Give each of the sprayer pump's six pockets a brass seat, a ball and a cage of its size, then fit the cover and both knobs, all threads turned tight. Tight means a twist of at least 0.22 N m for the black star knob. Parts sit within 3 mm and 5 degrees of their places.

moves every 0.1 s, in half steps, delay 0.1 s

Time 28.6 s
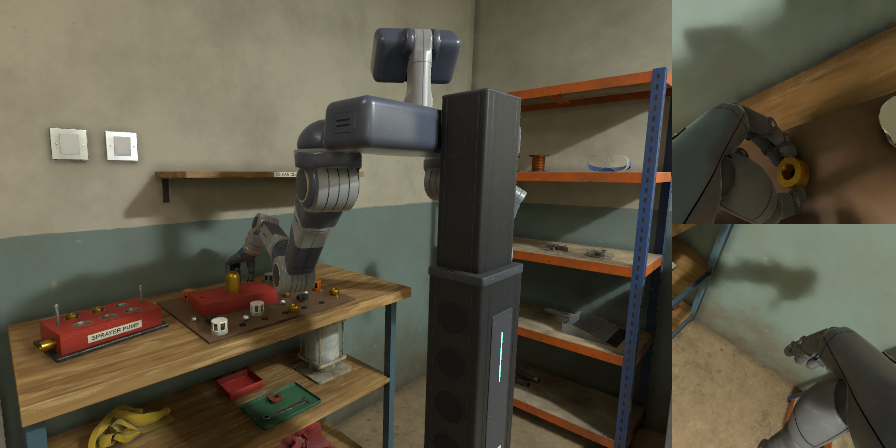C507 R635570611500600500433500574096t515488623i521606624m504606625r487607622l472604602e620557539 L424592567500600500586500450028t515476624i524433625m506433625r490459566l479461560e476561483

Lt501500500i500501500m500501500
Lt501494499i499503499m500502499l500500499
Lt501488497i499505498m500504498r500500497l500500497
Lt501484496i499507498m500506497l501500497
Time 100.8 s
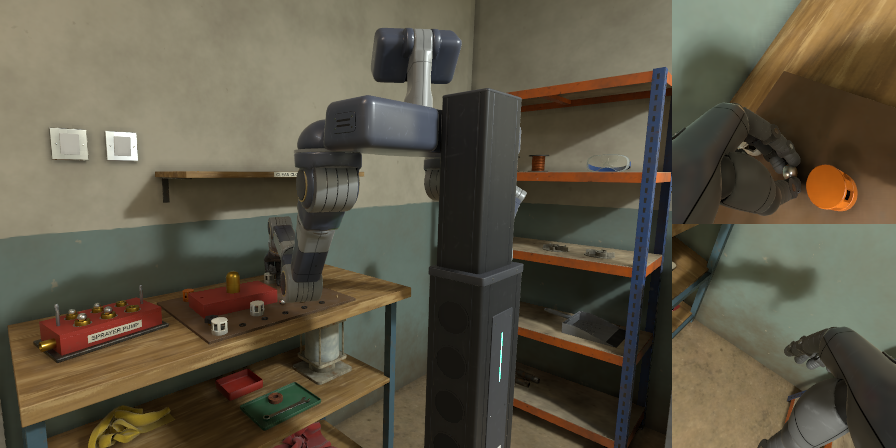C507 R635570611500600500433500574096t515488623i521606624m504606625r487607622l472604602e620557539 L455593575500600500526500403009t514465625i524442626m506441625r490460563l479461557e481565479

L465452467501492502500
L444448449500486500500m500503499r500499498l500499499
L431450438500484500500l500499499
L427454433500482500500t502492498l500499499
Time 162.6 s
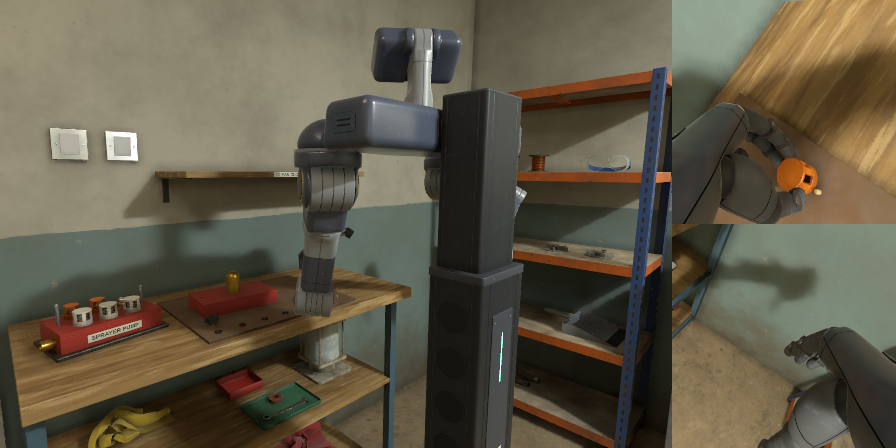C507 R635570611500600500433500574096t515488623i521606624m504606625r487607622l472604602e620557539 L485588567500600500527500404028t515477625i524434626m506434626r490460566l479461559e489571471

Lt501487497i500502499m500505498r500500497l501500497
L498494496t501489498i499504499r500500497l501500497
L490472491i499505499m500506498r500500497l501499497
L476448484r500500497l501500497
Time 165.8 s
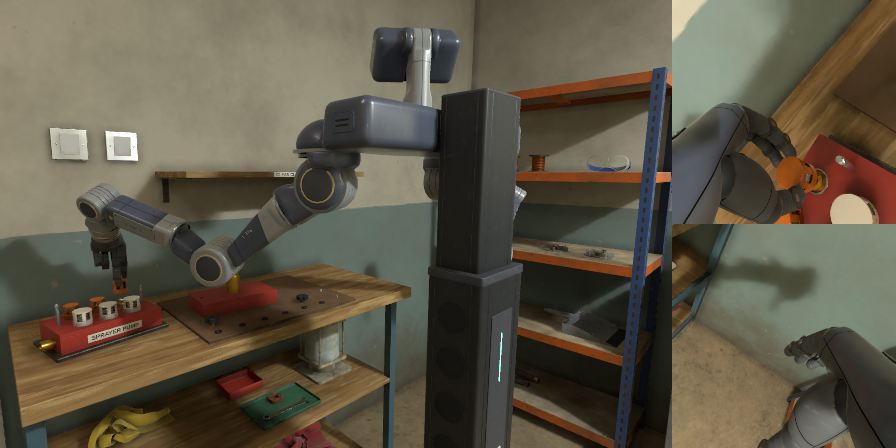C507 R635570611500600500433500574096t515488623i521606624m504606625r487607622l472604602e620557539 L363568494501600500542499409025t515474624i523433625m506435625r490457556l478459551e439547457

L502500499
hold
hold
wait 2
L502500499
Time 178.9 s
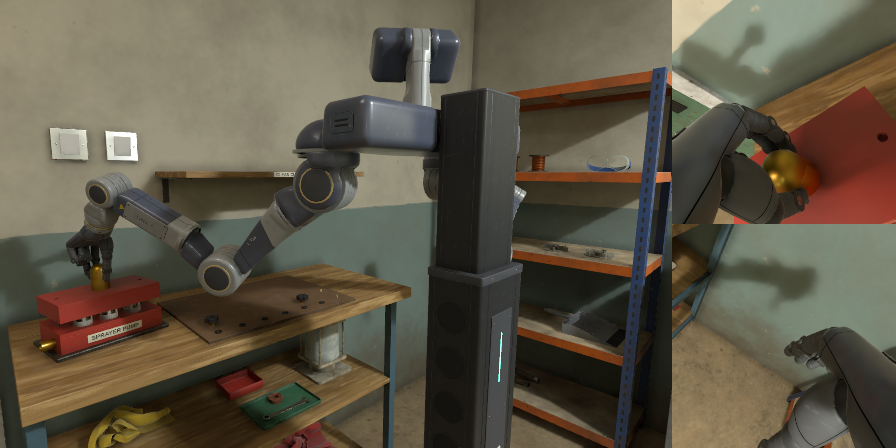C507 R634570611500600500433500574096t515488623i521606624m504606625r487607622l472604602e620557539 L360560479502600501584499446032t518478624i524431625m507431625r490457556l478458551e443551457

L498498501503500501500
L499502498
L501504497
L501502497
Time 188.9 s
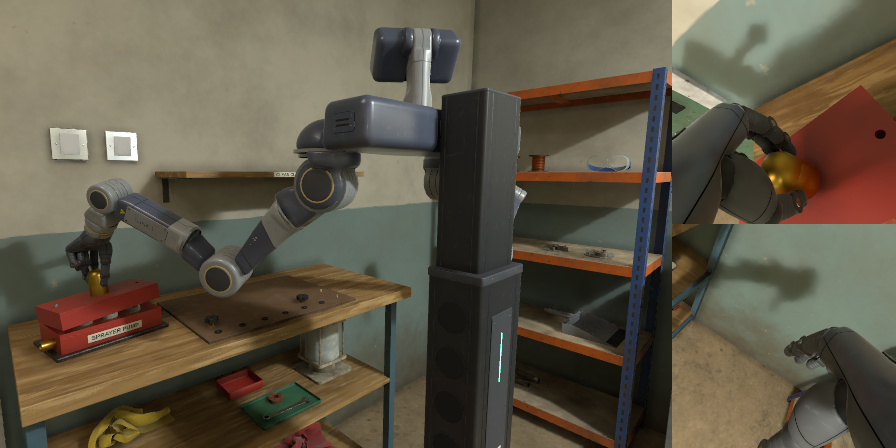C507 R635570611500600500433500574096t515488623i521606624m504606625r487607622l472604602e620557539 L358564480500600499584500446032t515479624i524433625m507431625r490457556l478458551e443552457

hold
hold
L499500498
L499490498
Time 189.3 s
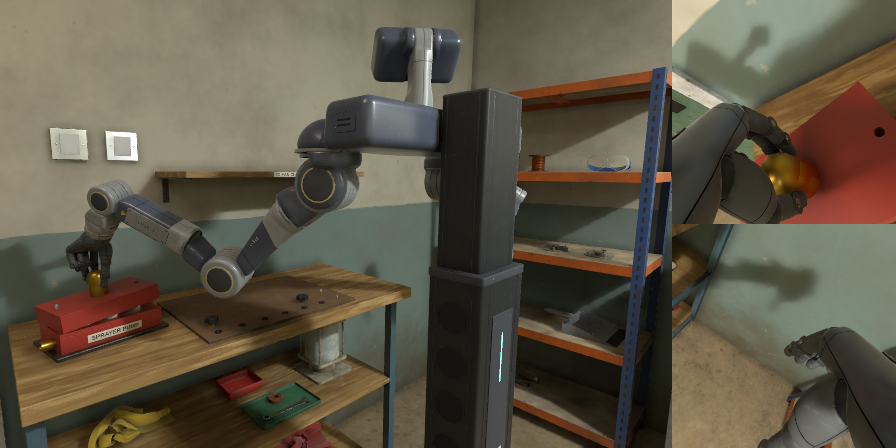C507 R635570611500600500433500574096t515488623i521606624m504606625r487607622l472604602e620557539 L358564480499600500584501446032t515479624i524433625m507432625r490457556l478458551e444553457

L499482498
L501476497
L503478497t498468489m499514494
hold
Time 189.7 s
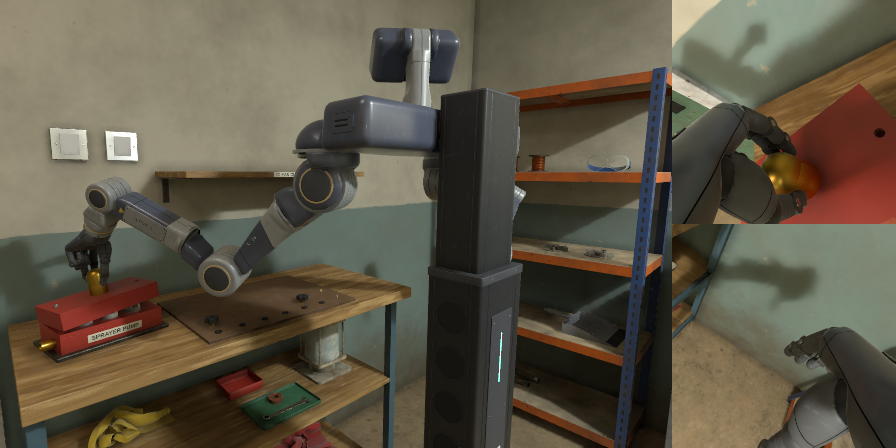C507 R634570611500600500433500574096t515488623i521606624m504606625r487607622l472604602e620557539 L358563480501600499584499446032t515479624i524433625m507431625r490457556l478458551e443551457

hold
hold
hold
L500492500499500503500
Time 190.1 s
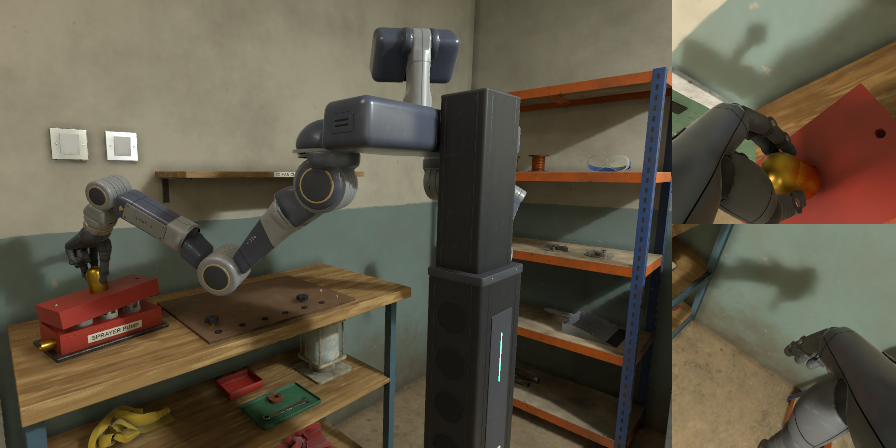C507 R634570611500600500433500574096t515488623i521606624m504606625r487607622l472604602e621557539 L358562480501600499584499446032t515478624i524433625m506431625r490457556l478458551e442551457

L500492500499496503500
L501494497501494502500
L501494497500498500500
L501494497500504500500t500468490
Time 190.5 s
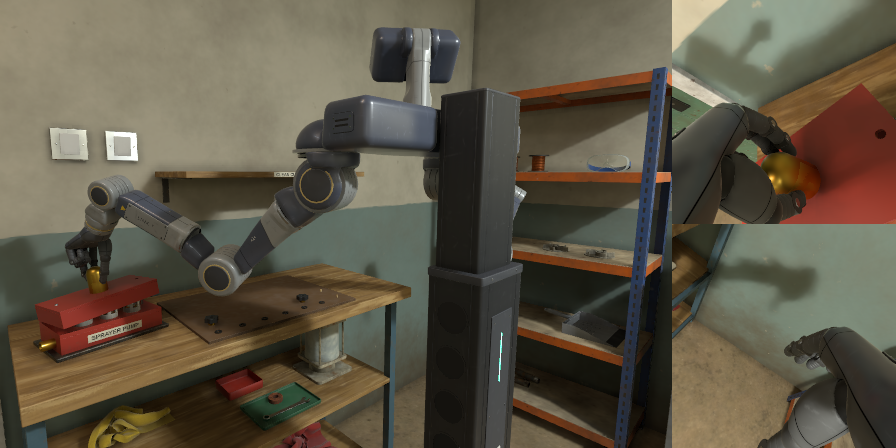C507 R634570611500600500433500574096t515488623i521606624m504606625r487607622l472604602e621557539 L358562480500600499586500449032t514478624i524433625m506431625r490457556l478458551e443552457

L501494497500508500500
L501494497501510502500
L501494497501510502500
hold
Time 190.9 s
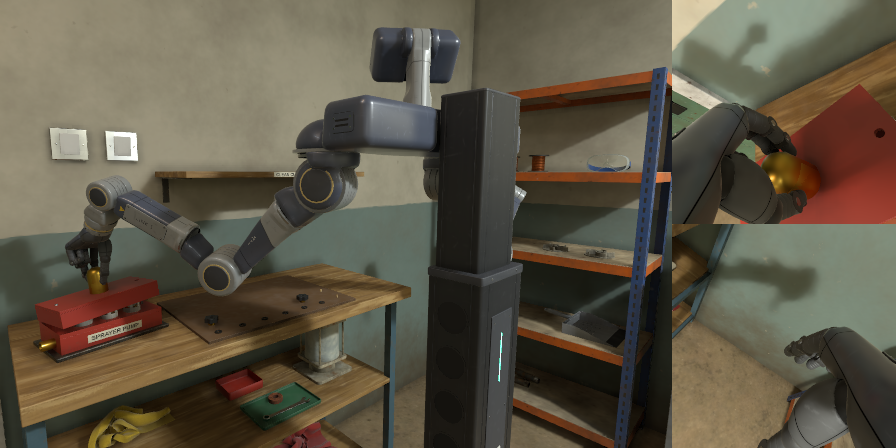C507 R634570611500600500433500574096t515488623i521606624m504606625r487607622l472604602e621557539 L358562480500600499584499445032t515478624i524432625m506431625r490457556l478458551e443551457

L501494497500500500500
L501496497500496500500
L501500497500496500500
L501506497
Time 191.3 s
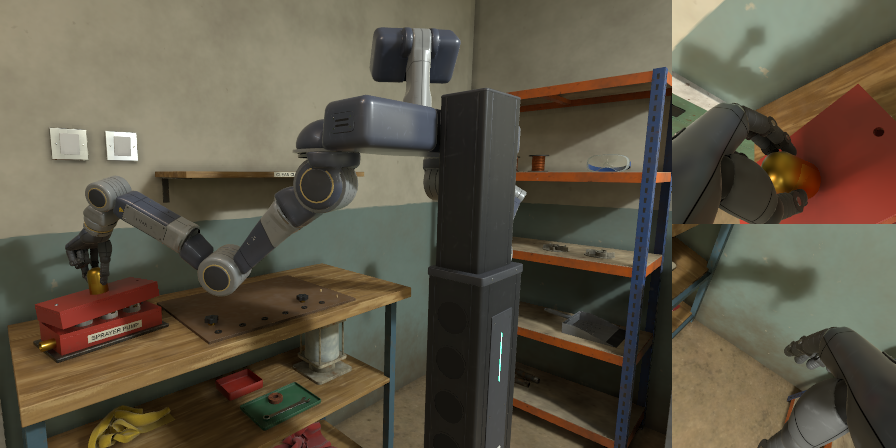C507 R635570611500600500433500574096t515488623i521606624m504606625r487607622l472604602e620557539 L358563480500600499584499445032t516478624i524432625m506431625r490457556l478458551e443551457

L501510497
L501512497
L501512497
hold
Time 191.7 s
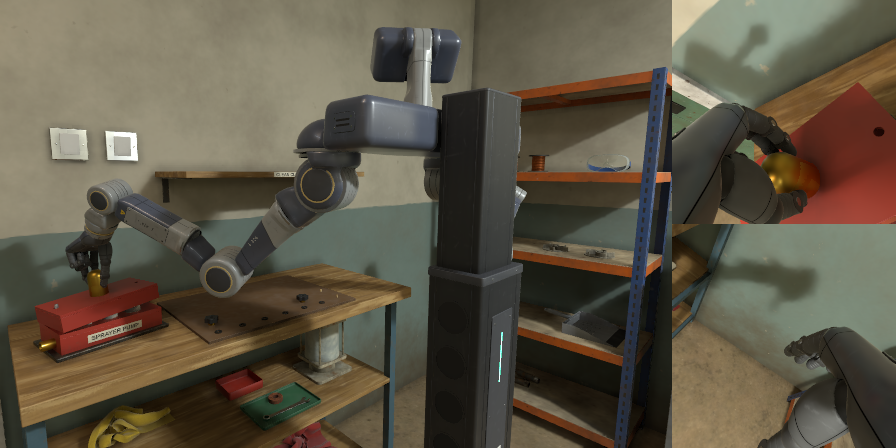C507 R635570611500600500433500574096t515488623i521606624m504606625r487607622l472604602e620556539 L358564480499600499584500446032t516479624i524433625m506432625r490457556l478458551e443552457

hold
L499500498
L499492498
L499484498
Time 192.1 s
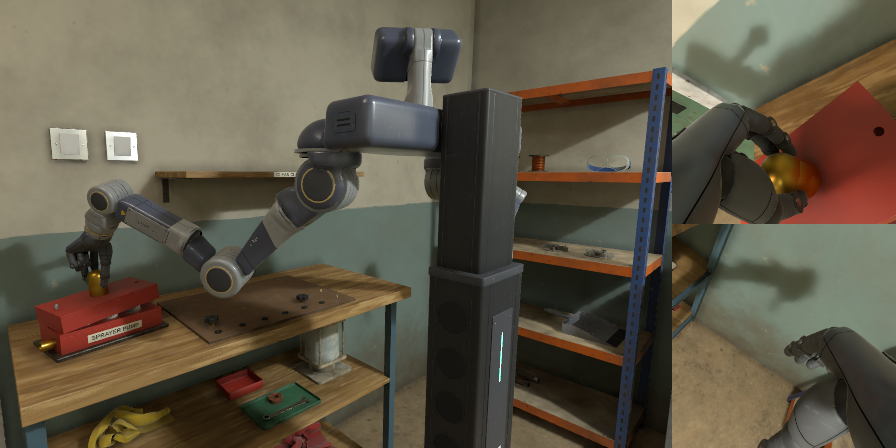C507 R635570611500600500433500574096t515488623i521606624m504606625r487607622l472604602e620557539 L358564480500600499584500446032t516479625i524433625m506432625r490457556l478458551e443552457

L501478497
L503478497
hold
hold
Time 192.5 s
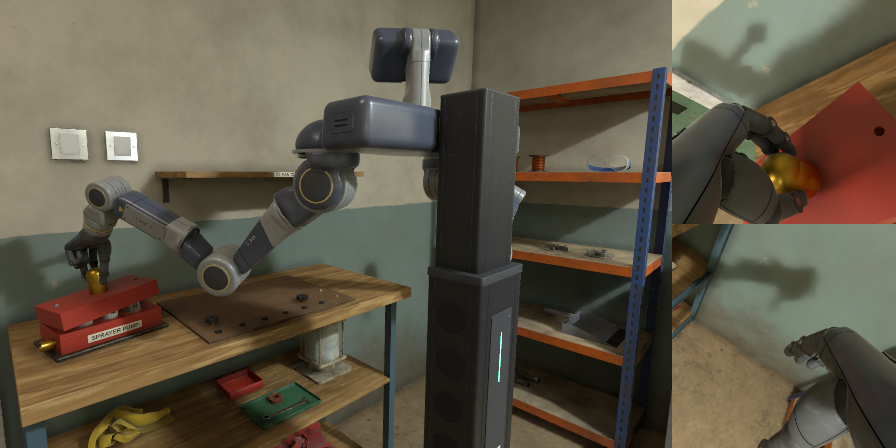C507 R634570611500600500433500574096t515488623i521606624m504606625r487607622l472604602e620557539 L358562480500600499584499446032t516479625i524433625m506432625r490457556l478458551e442551457

hold
L504492498500504504500
L507492497500506506500
L511492495500506506500
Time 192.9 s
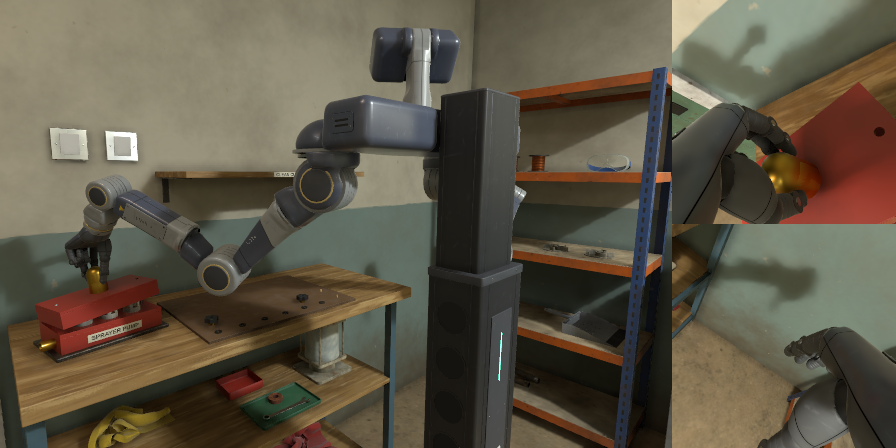C507 R634570611500600500433500574096t515488623i521606624m504606625r487607622l472604602e621557539 L358562480499600499584500445032t515479625i524433625m506432625r490457556l478458551e443552457

L511492495501506508500
L511496495499508509500
L509496496499506507500
L507496497498504505500
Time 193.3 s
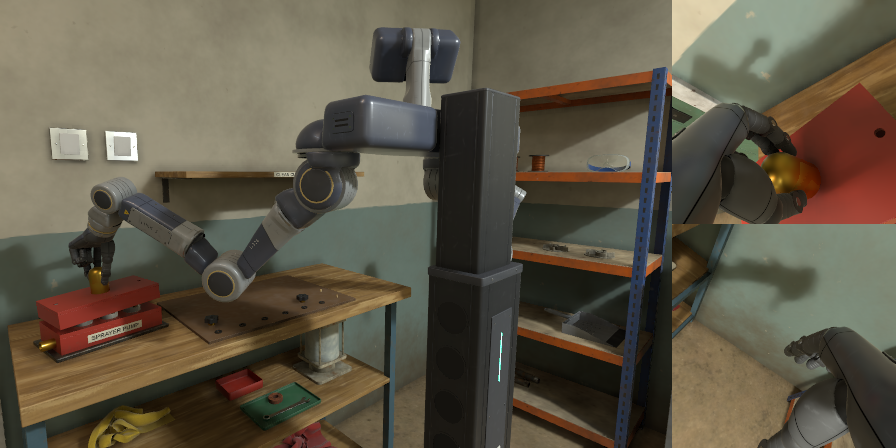C507 R634570611500600500433500574096t515488623i521606624m504606625r487607622l472604602e621557539 L360562479494600499581505442032t515479625i524433625m506432625r490457556l478458551e445555456

hold
L502494499
L502494499
hold
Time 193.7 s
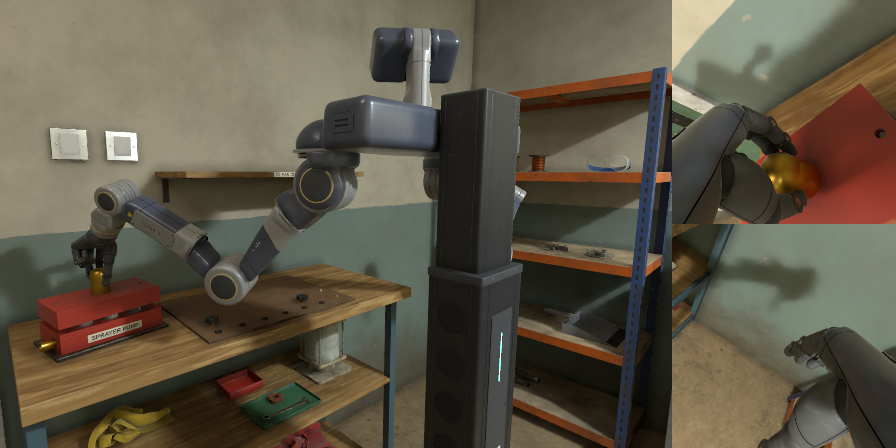C507 R634570611500600500433500574096t515488623i521606624m504606625r487607622l472604602e620557539 L360562479492600498580506441032t515479624i524433625m506432625r490457556l478458551e446556456

hold
L502494499
L504496500498500501500
L504498500496500502500
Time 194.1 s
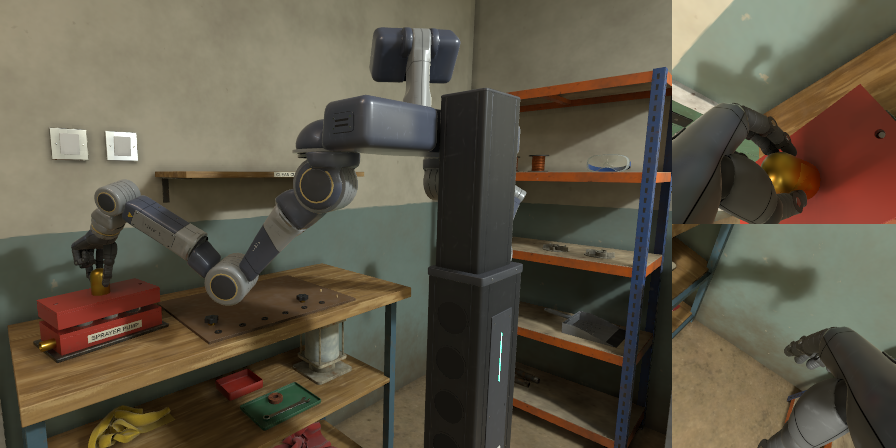C507 R634570611500600500433500574096t515488623i521606624m504606625r487607622l472604602e620557539 L360563479492600498580505441032t515478624i524433625m506431625r490457556l478458551e447556456

L502500499
L502502499499502503500
L502502499
L502502499
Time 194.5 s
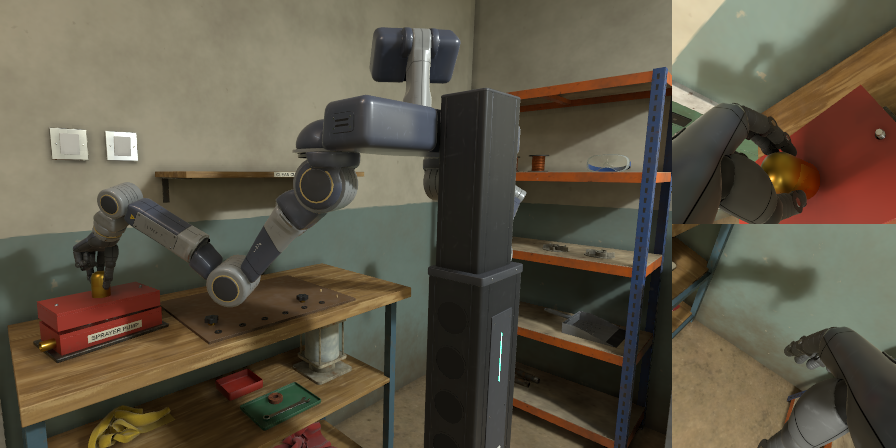C507 R634570611500600500433500574096t515488623i521606624m504606625r487607622l472604602e620557539 L361565479491600496580505440032t515478624i524433625m506431625r490457556l478458551e447557456

L502502499
L502502499
L502500499
hold
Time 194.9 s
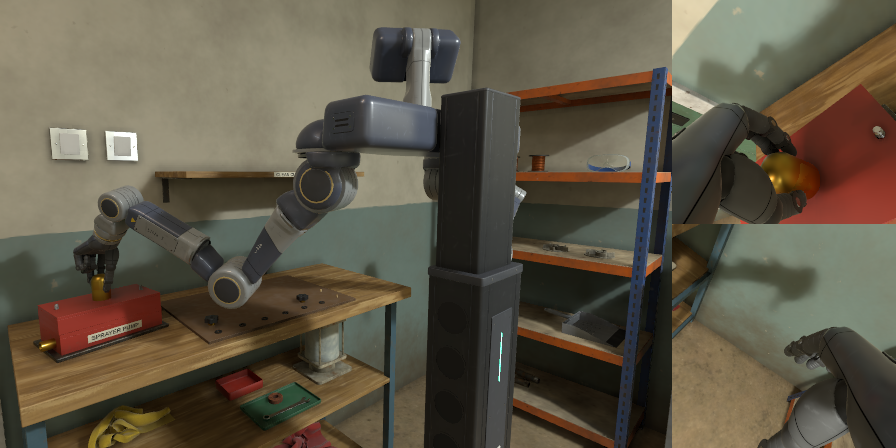C507 R634570611500600500433500574096t515488623i521606624m504606625r487607622l472604602e620557539 L360566479491600496580505440032t515478624i524433625m506431625r490457556l478458551e448558456

hold
L501502497500500500500t500483496i499507498m500508497
L501500497t501500500i500501500m500501500
Lt500501500i500498500m500499500
L501498497t500503500i500497500m500498500
Lt500503500i500496500m500496500
L501494497t500506500i500493500m500492500r500501502l500501501
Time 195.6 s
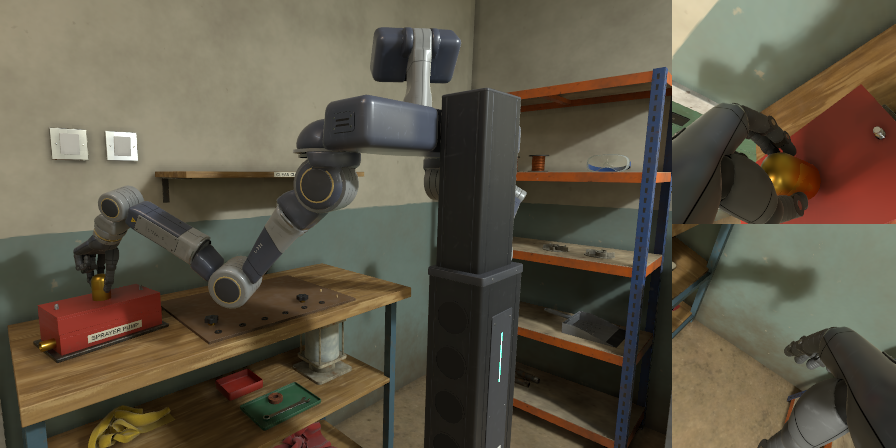C507 R635570611500600500433500574096t515488623i521606624m504606625r487607622l472604602e620557539 L360566479491599496580505441037t515481625i524430625m506429626r490457556l478458551e448558456

L504474498t500507500i500490500m500490500r500500504l501503503
L506450500r500501504l501502505
L518428501500502500500t500502500
L534422503499504498500r500503504l500500502
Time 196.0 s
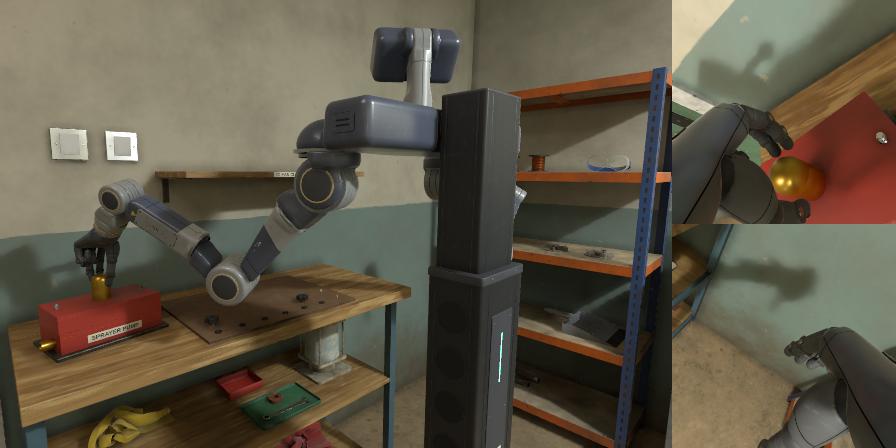C507 R635570611500600500433500574096t515488623i521606624m504606625r487607622l472604602e620557539 L361560480490599496580506440053t515488625i524421625m506419626r490458560l479461554e446556456

L560448508501506497500r500502504l500500502
L582488514500508496500r500501505
L591524516500510496500r500500502l500500502
L589542517502510495500t500499500r500500502
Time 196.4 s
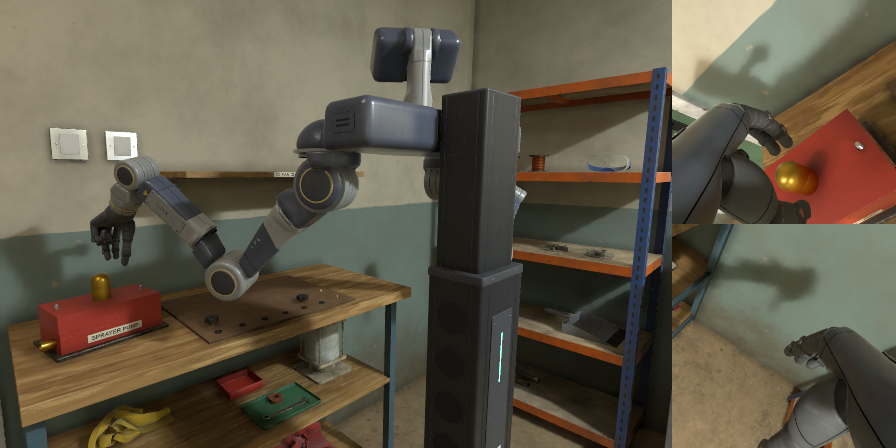C507 R635570611500600500433500574096t515488623i521606624m504606625r487607622l472604602e620557539 L373550482492600497578505437055t515488625i524419625m506418626r490460565l478461557e447556458

L586554514501510493500l501500502
L583558513501510493500
L582558514502510495500
L582558514500510496500
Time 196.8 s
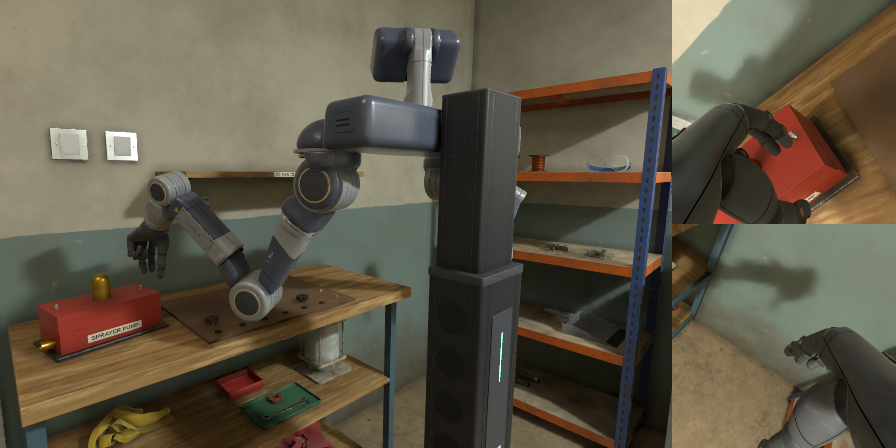C507 R635570611500600500433500574096t515488623i521606624m504606625r487607622l472604602e620557539 L392560486495600498573503432054t515488625i524419625m506418626r490460566l479461559e461567457

L579560513500510496500
L579560513502510495500
L574560512502508495500
L569558510500508496500
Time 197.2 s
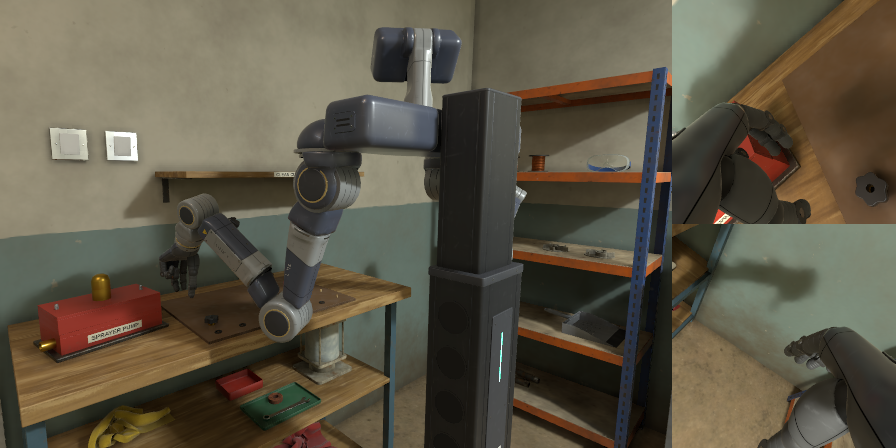C507 R635570611500600500433500574096t515488623i521606624m504606625r487607622l472604602e620557539 L410573489497600499568501426054t515488625i524419625m506418626r490460567l479461559e478576450

L553548508501506497500
L535536505501504497500
L516520502
hold
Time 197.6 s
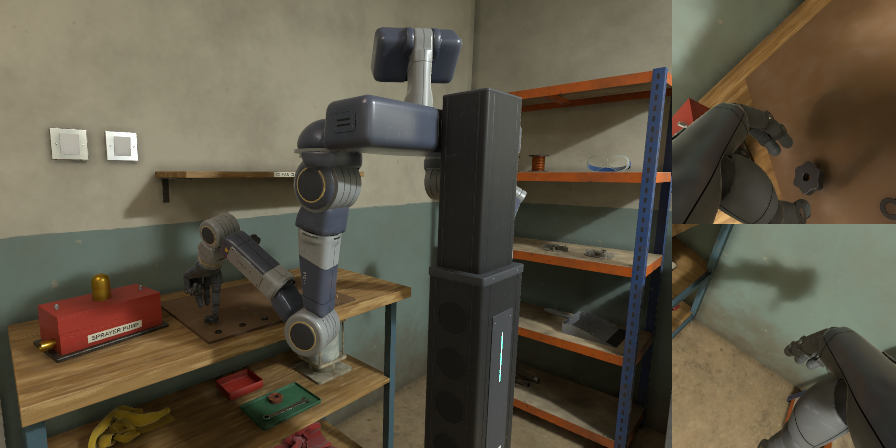C507 R635570611500600500433500574096t515488623i521606624m504606625r487607622l472604602e620557539 L422584491500600500564500424054t515488625i524419625m506418626r490460567l479461559e491579443

L499500498
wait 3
L498500496
hold
hold
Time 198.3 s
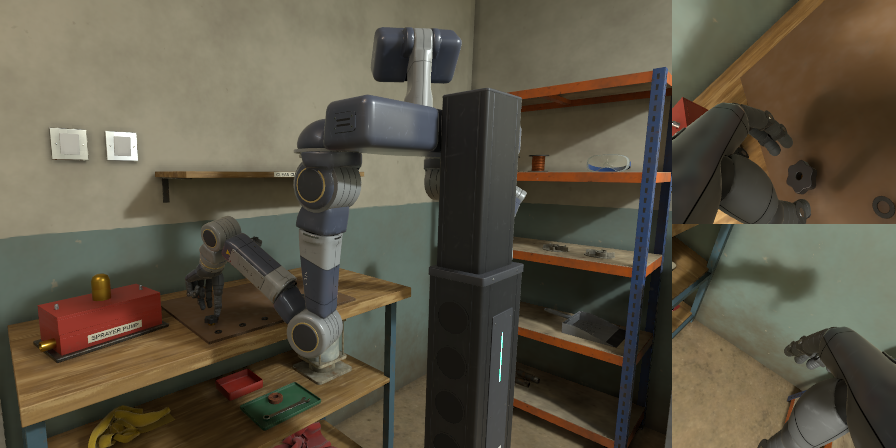C507 R635570611500600500433500574096t515488623i521606624m504606625r487607622l472604602e620557539 L422585491500600500564500423054t515488625i524419625m506418626r490460567l479461559e492579443

L499500498
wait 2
L499516498500504500500t500495500i499505500m500505500
L499530498
L500530496500504500500i500505500m500505500
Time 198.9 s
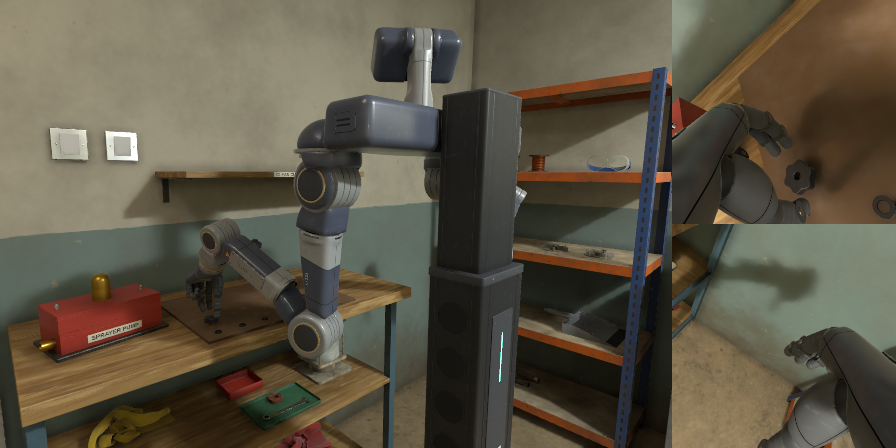C507 R635570611500600500433500574096t515488623i521606624m504606625r487607622l472604602e620557539 L422587492500600499563500422049t515485625i524422625m506421626r490460567l479461559e492579442

L500524496500504500500t500496500i500505500m500505500
L499514498t500496500i500505500m500505500
L501504497502502499500t500496500i500505500m500505500
Lt500495500i500505500m500506500
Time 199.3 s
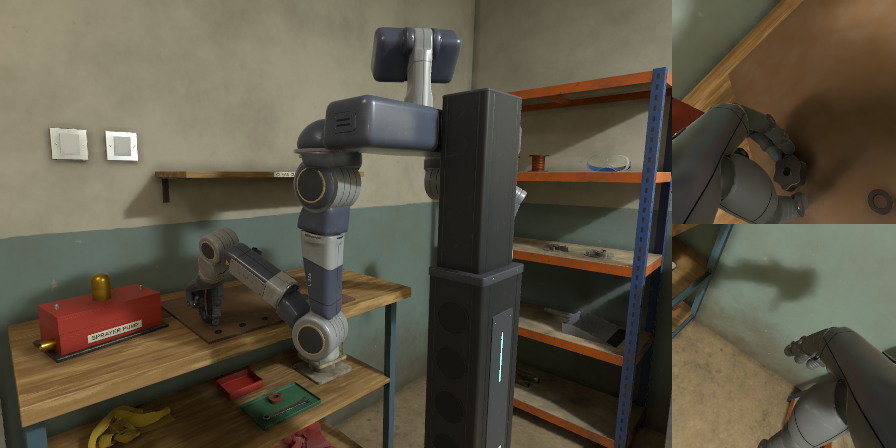C507 R635570611500600500433500574096t515488623i521606624m504606625r487607622l472604602e620557539 L422592492500600499561500421038t515480625i524428625m506427626r490460567l479461559e494580441

Lt500495500i500505500m500506500
L499500498t500495500i500505500m500506500
Lt500498500i500505500m500506500
Lt500495499i500501500m500502499r500500499
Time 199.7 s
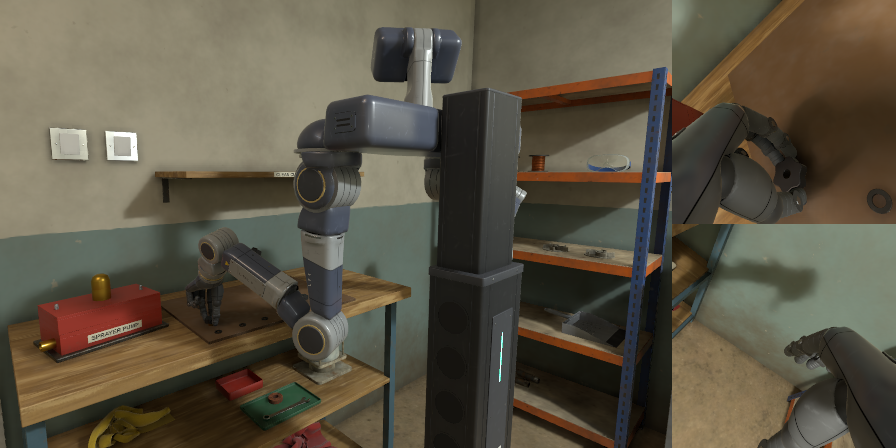C507 R635570611500600500433500574096t515488623i521606624m504606625r487607622l472604602e620557539 L422591492500600500561500421029t515477625i524434626m506434626r490460567l479461559e495580441

Lt501488497i499503499m500504498r500500498l500500499
L498496496500498500500t501481495i499505498m500506497r500500497l500500497
L490480491500492500500t501481495i499508498m500508497r500500497
L478462483500484500500i499510497m500510496r500500497l501500497
L464458476500474500500r500500497
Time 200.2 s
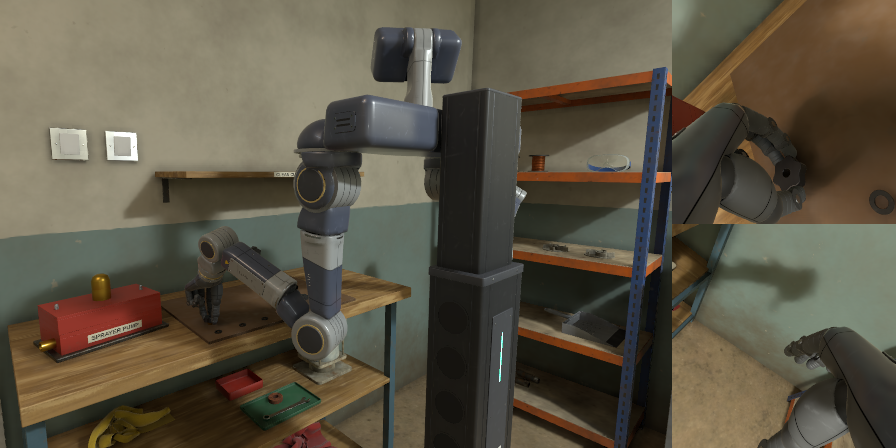C507 R635570611500600500433500574096t515488623i521606624m504606625r487607622l472604602e620557539 L421590491500600500563500422026t515475624i524433625m506433626r490460564l479461557e493580441

L455466469500466500500r500500497l501499498
L449472467500462500500i499509498r500500497l500500498
L449476465500462500500
L449476467500462500500r500499497l500500498
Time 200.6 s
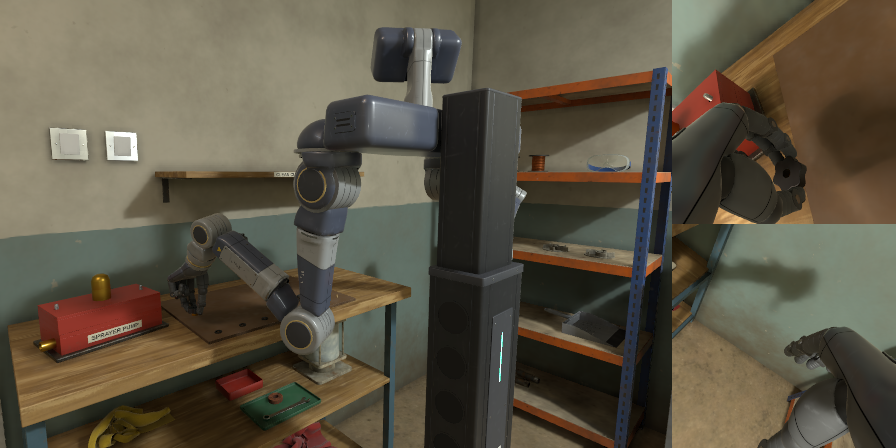C507 R635570611500600500433500574096t515488623i521606624m504606625r487607622l472604602e620557539 L412582485500600500579500439026t515475624i524434625m507434625r490460560l479460554e487578446

L449478467500462500500
L449478467501462502500
L449478465499462503500r499499499l500499499
L449476465498462501500
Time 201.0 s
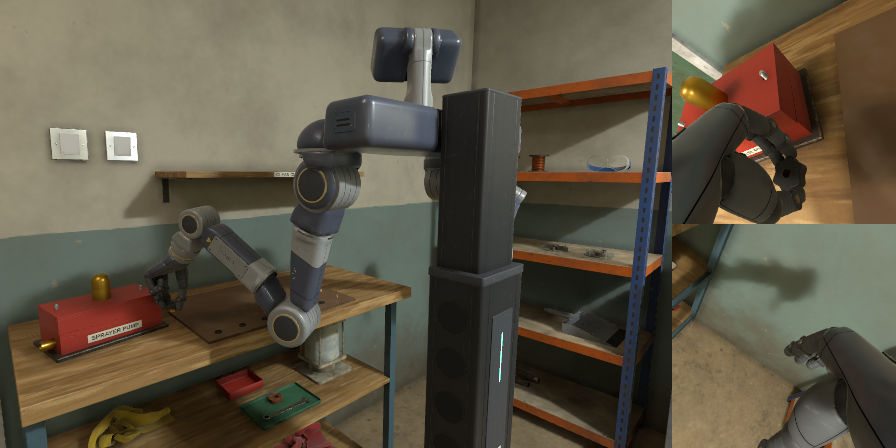C507 R635570611500600500433500574096t515488623i521606624m504606625r487607622l472604602e620557539 L401578479500600500593500464026t515475624i524434625m507434625r491460557l479460552e480576450

L451478466500462500500
L451478466500462500500t502482495r500499499l500499499
L449478467500462500500
L448478468500462500500
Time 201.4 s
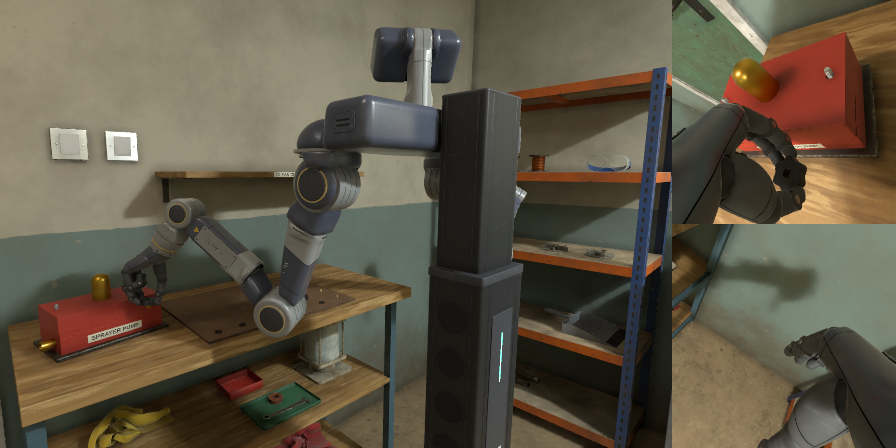C507 R635570611500600500433500574096t515488623i521606624m504606625r487607622l472604602e620557539 L390573472500600500600500492026t515475624i524434625m507434625r490459557l478459551e471573454

L448478469501462502500
L449478471499464503500
L448478474498464501500
L447478477500462500500
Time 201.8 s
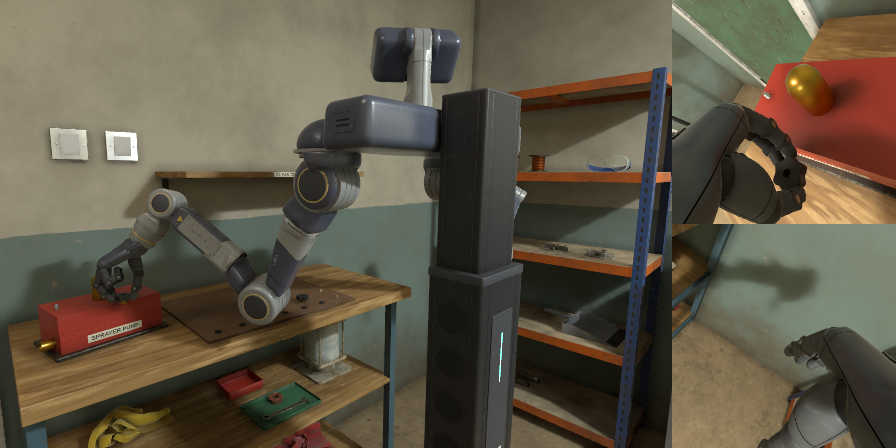C507 R635570611500600500433500574096t515488623i521606624m504606625r487607622l472604602e620557539 L379568465500600500598500521026t516475624i524434625m507434625r490458556l478458551e462567458

L446480479500462500500
L445480482500462500500
L443480487501462502500
L442480490499462503500
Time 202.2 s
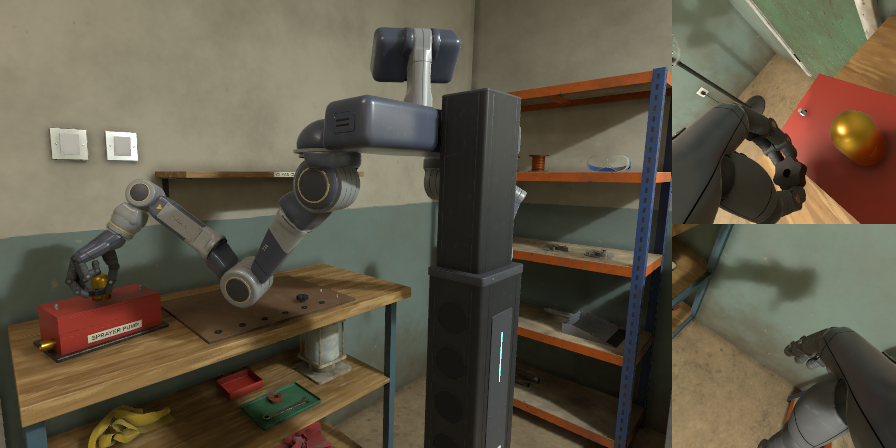C507 R635570611500600500433500574096t515488623i521606624m504606625r487607622l472604602e620557539 L367564461501600500588499548026t516475624i524434625m507434625r490458556l478458551e452558462

L440482492498462501500
L442484496500464500500
L445488497501466502500
L455496497501472502500
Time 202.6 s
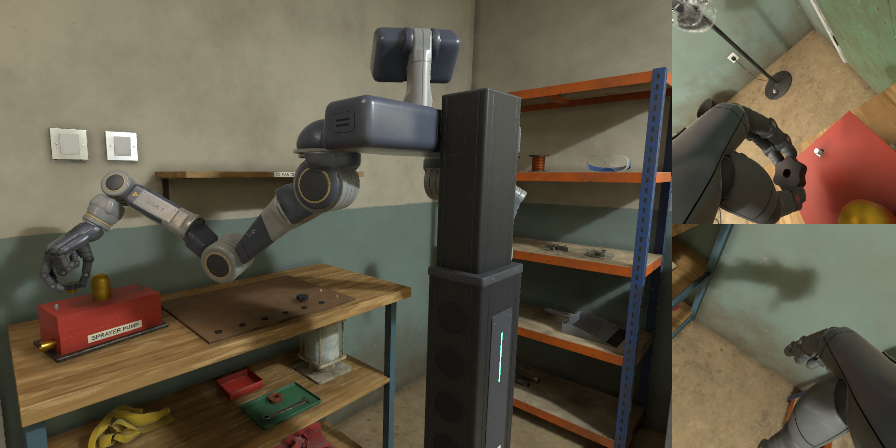C507 R635570611500600500433500574096t515488623i521606624m504606625r487607622l472604602e620557539 L354560460501600500571500570026t516475624i524434625m507434625r490458556l478458551e441544465

L469502498500480500500
L486502497500490500500
hold
L502500499501500502500
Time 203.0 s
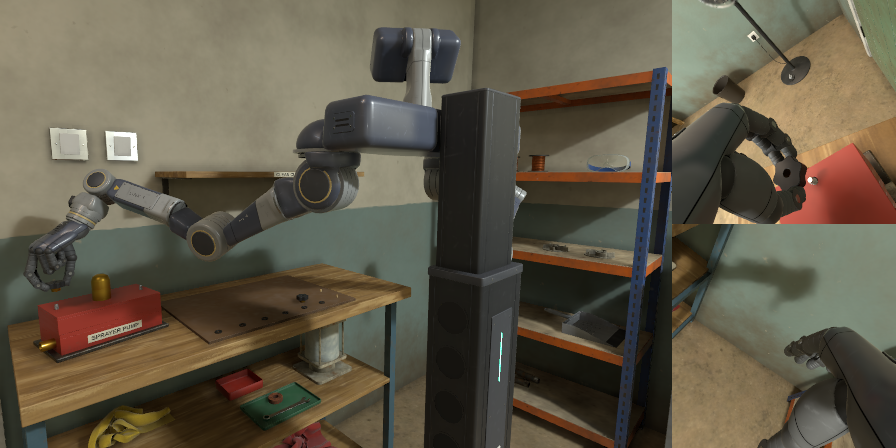C507 R635570611500600500433500574096t515488623i521606624m504606625r487607622l472604602e620557539 L346560460500600500559500581026t516475624i524434625m507434625r490458556l478458551e435534465

L502500499
hold
hold
hold
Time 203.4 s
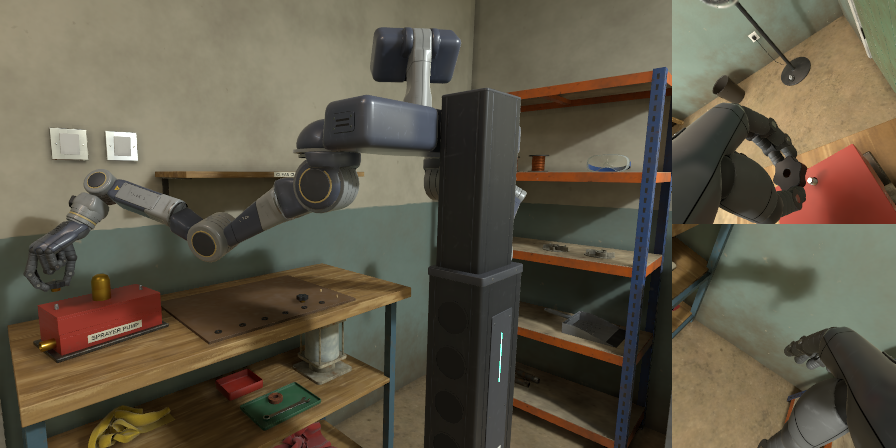C507 R635570611500600500433500574096t515488623i521606624m504606625r487607622l472604602e620557539 L346560460500600500559500581026t516475624i524434625m507434625r490458556l478458551e435535465

L499518498
L499536498
L499536498
L501524497
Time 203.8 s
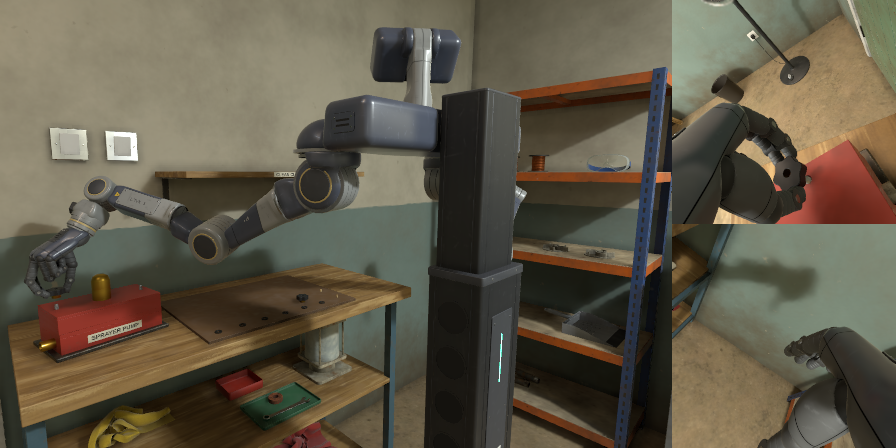C507 R635570611500600500433500574096t515488623i521606624m504606625r487607622l472604602e620557539 L346565460500600500559500581026t516475624i524434625m507434625r490458556l478458551e436536465

L501516497
L501510497500502500500
L501508497500510500500
L501508497500524500500
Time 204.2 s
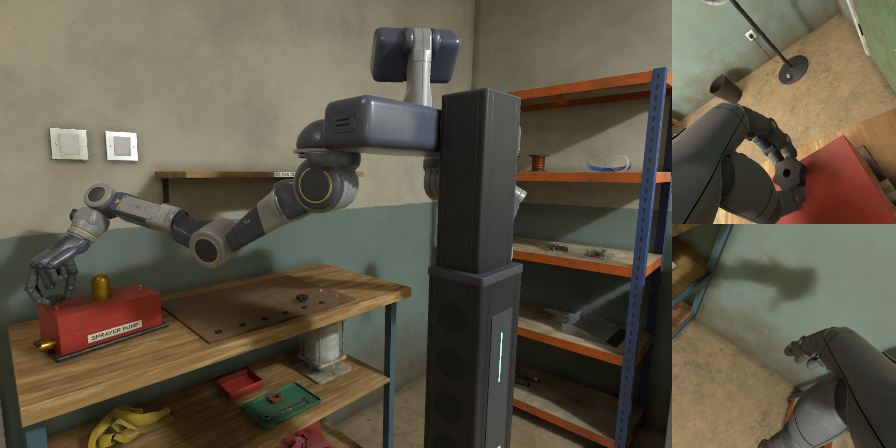C507 R635570611500600500433500574096t515488623i521606624m504606625r487607622l472604602e620557539 L346568460500600500560500580026t516475624i524434625m507434625r490458556l478458551e436538464

L500506500500548500500
L500502500500566500500
L502500499500574500500
L502502499500576500500
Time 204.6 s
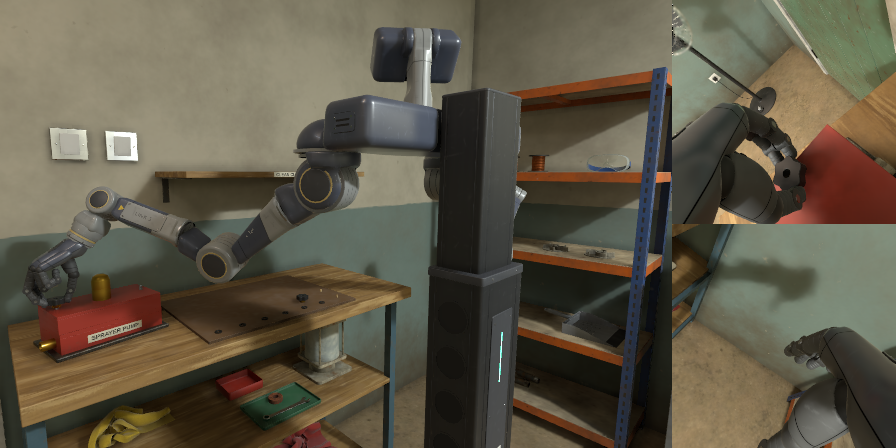C507 R635570611500600500433500574096t515488623i521606624m504606625r487607622l472604602e620557539 L346569460500600500586500552026t516475624i524434626m507434625r490458556l478458551e440546462

L500502500500576500500
L502500499500572500500
L502500499502546499500
hold
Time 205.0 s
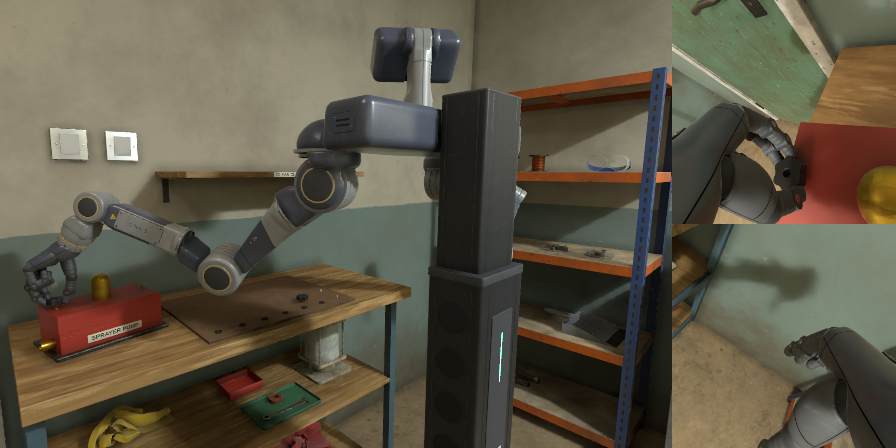C507 R635570611500600500433500574096t515488623i521606624m504606625r487607622l472604602e620557539 L346569460499600500600501501026t516475624i524434626m507434625r490458556l478458551e442551457

hold
hold
L504500498t500491498i499505499m499505499r500499500
L505502496t501500500i500501500m500501500r500500499
L501504497t500502500i500499500m500499500r500501500
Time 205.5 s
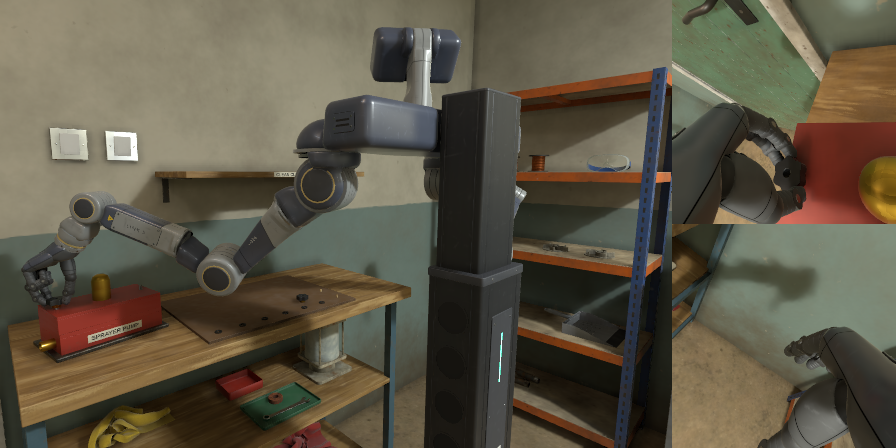C507 R635570611500600500433500574096t515488623i521606624m504606625r487607622l472604602e620557539 L346569460500600500600500498027t516475624i524433626m507434625r490458556l478458551e442551456

L493506494t500503500i500498500m500498500r500501500
L481506480t500504500i500496500m500496500
L469504467t500507500i500491500m500491500r500501502l500501501
L458502472t498504500r500501503l500501503
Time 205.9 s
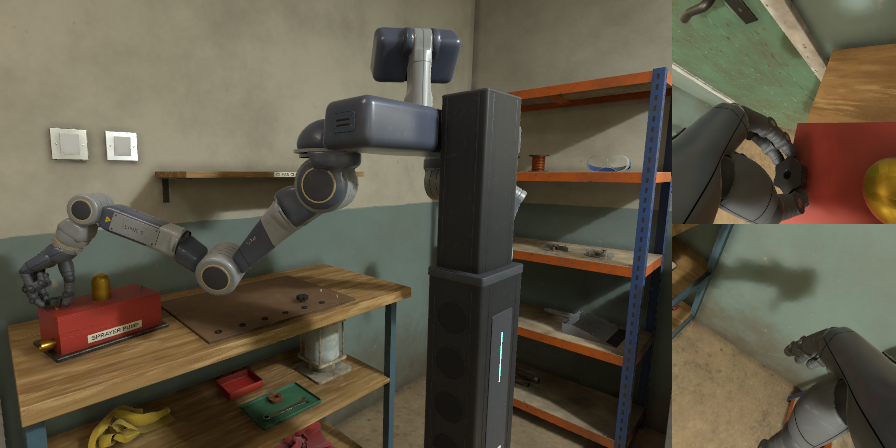C507 R635570611500600500433500574096t515488623i521606624m504606625r487607622l472604602e620557539 L344570459500600500600500498036t517481625i524431626m506431626r490459556l478458551e441550455

L450502488t497499499r500501507l501503504
L455500512t498494499l501501505
L470498532t501491500
L494498544t505491500i500501500r500500502l500500503
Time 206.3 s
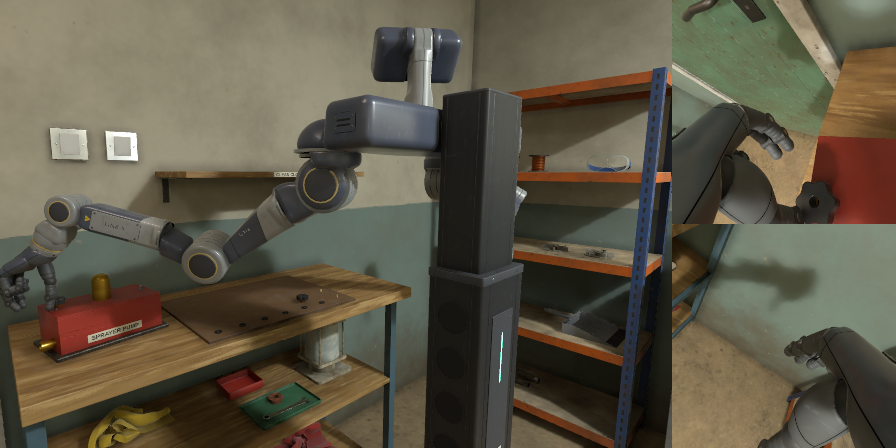C507 R635570611500600500433500574096t515488623i521606624m504606625r487607622l472604602e620557539 L336571456501600500600499498052t509490624i524423626m507423626r490460562l479461555e435542453

L515498548t510493501r500500502
L537502537t513500501r500500502l500500502
L551506513t513509502
L548506485t508515502l500500501
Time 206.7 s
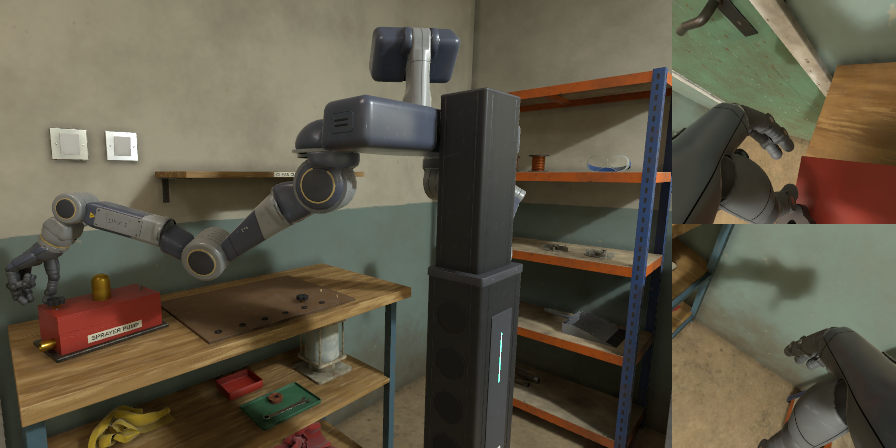C507 R634570611500600500433500574096t515488623i521606624m504606625r487607622l472604602e620556539 L336569464499600501600501498031t513469622i524424626m507423626r490460565l479461558e436543456

L531502461t502515502r500500501
L506500452t498511501
L485502454t495508501
L467502468t494503500
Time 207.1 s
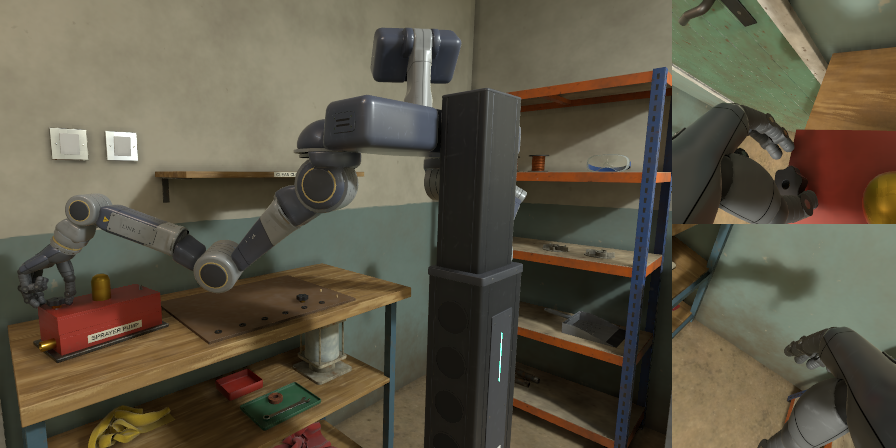C507 R635570611500600500433500574096t515488623i521606624m504606625r487607622l472604602e621557539 L343570460500600501600500498048t525487625i524424626m507423626r490460566l478461559e440549455

L458502487t493497500
L459500511498500501500t493491500
L470498532t496485500
L490498543t502484500
